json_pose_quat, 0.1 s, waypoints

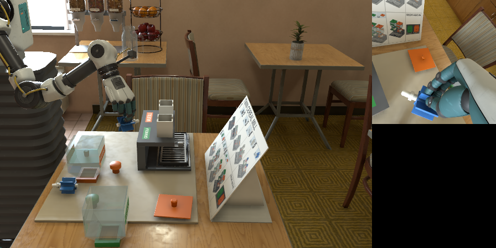R 513 -414 1021, 2 15 -99, 59 -80 -11, 0, tips 15 41 124, 24 53 125, 5 54 125, -10 43 55, -22 42 51. Base. Camera 659 -1543 1516, 4 91 -42, 100 -3 2
{"arm": {"position": [0.513, -0.414, 1.021], "rotation": [0.066, -0.949, -0.307, -0.032], "gripper": 0.000, "thumb": [0.015, 0.041, 0.124], "index": [0.024, 0.053, 0.125], "middle": [0.005, 0.054, 0.125], "ring": [-0.010, 0.043, 0.055], "little": [-0.022, 0.042, 0.051]}, "base": [0.000, 0.000, 0.000]}

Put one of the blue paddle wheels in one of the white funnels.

{"arm": {"position": [0.529, -0.397, 1.026], "rotation": [0.046, -0.963, -0.261, -0.041], "thumb": [0.020, 0.077, 0.102], "index": [0.019, 0.034, 0.116], "middle": [0.005, 0.037, 0.114], "little": [-0.021, 0.041, 0.051]}, "base": [0.000, 0.000, -0.001]}
